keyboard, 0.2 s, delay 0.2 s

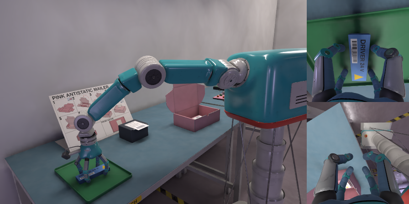R 565 336 1239, -8 100 -4, -37 -7 -93, 35, tips 0 -24 123, 25 0 123, 0 24 123, -25 0 123. L -259 462 693, 0 100 -1, -100 0 9, 79, tips 0 46 123, 46 0 123, 0 -46 123, -46 0 123. Base. Camera 1282, -1 27 96, 100 5 0

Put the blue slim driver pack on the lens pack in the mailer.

R> x1 L> x15 thumb 0 -4 0 index -4 0 0 middle 0 4 0 ring 4 0 0
